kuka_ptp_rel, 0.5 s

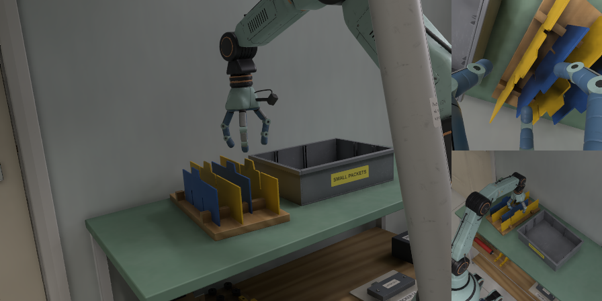R joints -4 21 80 -1 68 -79, 526 37 176, 0 0 -100, 12 99 0, 82, tips 0 -55 147, 40 23 147, -40 23 147. Torso joints 159. Base. Camera -343 621 382, 84 -50 -21, -53 -85 -8

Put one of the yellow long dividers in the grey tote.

PTP_REL {A1 0.05, A2 1.24, A3 0.34, A4 -0.01, A5 -1.60, A6 0.27}
GRIP(43.2)
SET_thumb({thumb_x 0.0, thumb_y 17.0, thumb_z 0.0})
SET_index({index_x -12.5, index_y -6.6, index_z 0.1})
SET_middle({middle_x 12.5, middle_y -6.6, middle_z 0.1})
